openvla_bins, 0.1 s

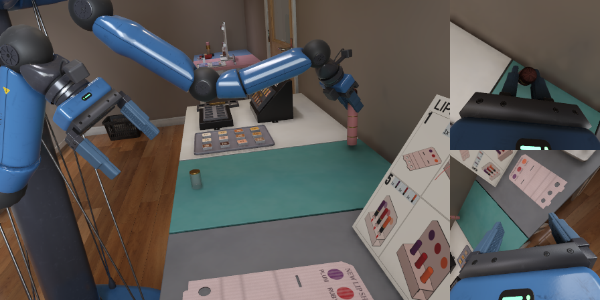R -156 0 598, 69 70 18, -48 63 -61, 94. L 391 -136 1087, 64 57 52, 44 29 -85, 29. Base. Camera 447, -11 -93 -36

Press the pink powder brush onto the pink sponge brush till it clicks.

128 128 128 128 128 128 255 128 130 129 128 128 128 0 128 128 128
